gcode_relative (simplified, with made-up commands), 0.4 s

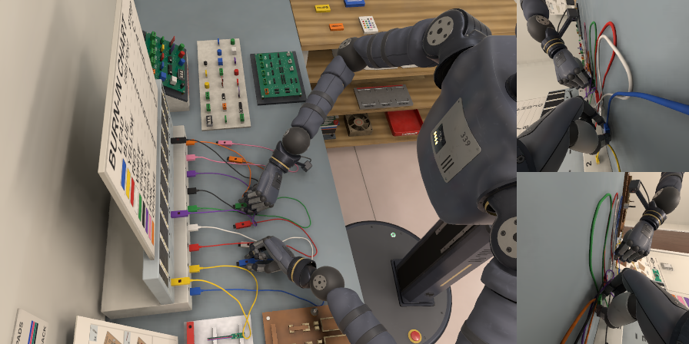R 521 -59 11, 81 10 -57, -10 99 3, 0, tips 14 37 123, 16 60 125, 7 45 63, -10 41 57, -22 41 52. L 504 103 12, 82 6 -57, -10 99 -4, 0, tips 14 -36 124, 16 -59 126, 6 -43 72, -10 -40 64, -21 -39 58. Base. Camera 512 449 992, -3 -53 -85, -100 2 2

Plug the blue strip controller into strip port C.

T1 G91 G1 X7.7 Y-6.6 Z61.4 A1.1 B-0.1 C-1.0 S0.0
T1 M100 (thumb) -1.2 -11.3 5.3
T1 M100 (index) -2.4 11.4 5.9
T1 M100 (little) -0.3 1.0 -0.8
T2 G91 G1 X22.3 Y-13.4 Z72.1 A-1.2 B-0.6 C0.9 S0.0
T2 M100 (thumb) -1.5 9.3 4.3
T2 M100 (index) -2.9 -11.9 6.6
T2 M100 (middle) 0.0 -0.2 -3.8
T2 M100 (ring) 0.1 0.1 -3.3
T2 M100 (little) 0.6 0.0 -1.8
